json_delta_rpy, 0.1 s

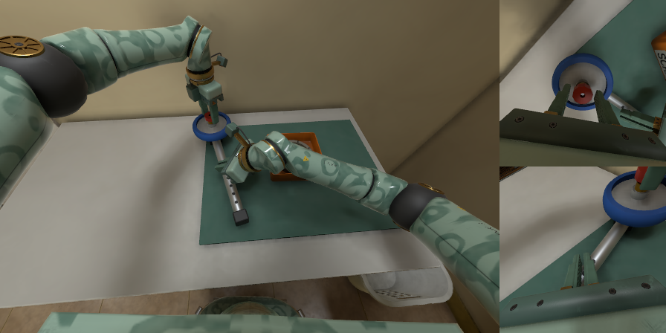R 514 94 53, 29 67 -68, 92 -38 2, 6. L 667 138 113, -1 0 -100, -73 -68 1, 45. Base. Camera 197 2 510, 57 1 -82, 2 -100 0

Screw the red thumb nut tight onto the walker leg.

{"right": {"grip": 0.07}, "left": {"rotation": {"roll": 0.0, "pitch": -0.1, "yaw": 11.7}}}
